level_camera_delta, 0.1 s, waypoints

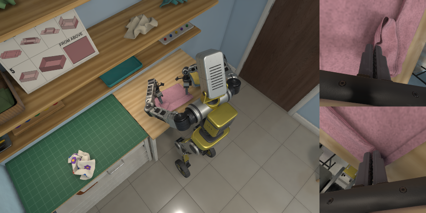R 203 1507 1009, 8 87 -49, 12 48 87, 4. L -26 1510 921, 34 87 -36, 47 -48 -74, 3. Base. Camera 2303, -2 86 50, 100 3 0

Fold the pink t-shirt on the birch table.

R500500504500499500523 L497501504500500500523 B500500500
